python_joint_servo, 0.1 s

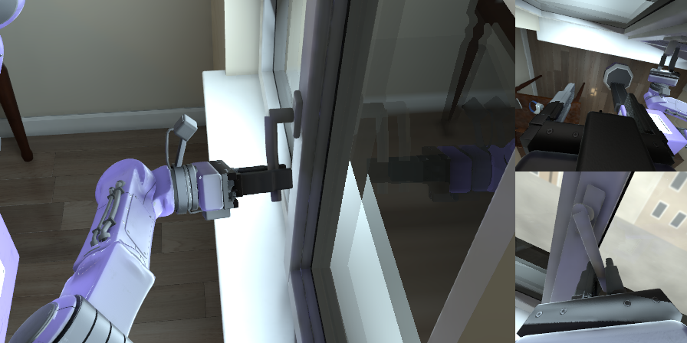R joints 128 -4 68 102 8 97 53, 531 131 1252, 99 13 -8, 15 -81 56, 19. L joints 163 -3 -36 52 127 155 86, 428 371 1471, 0 0 -100, 0 -100 0, 94. Torso joints 820. Camera 419 -465 1911, 9 68 -73, 99 -11 2
right.servo_j([2.234, -0.076, 1.188, 1.776, 0.136, 1.687, 0.922])
right.gripper.move(0.019)
left.servo_j([2.853, -0.061, -0.627, 0.912, 2.225, 2.709, 1.494])
left.gripper.move(0.094)
torso.move(0.820)

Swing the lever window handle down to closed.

right.servo_j([2.119, -0.125, 1.205, 1.691, 0.026, 1.691, 1.132])
right.gripper.move(0.000)
